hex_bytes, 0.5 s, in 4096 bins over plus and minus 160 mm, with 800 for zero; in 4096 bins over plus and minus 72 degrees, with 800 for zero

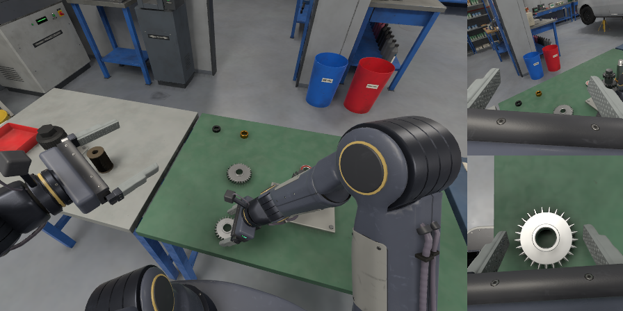R -17 670 297, -53 84 11, 21 0 98, 93. L -189 307 290, 66 7 75, 70 30 -65, 110. Base. Camera 700, 0 75 66, 100 0 0

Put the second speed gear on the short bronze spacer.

7C680386D800800800275800800800800800800000800800800
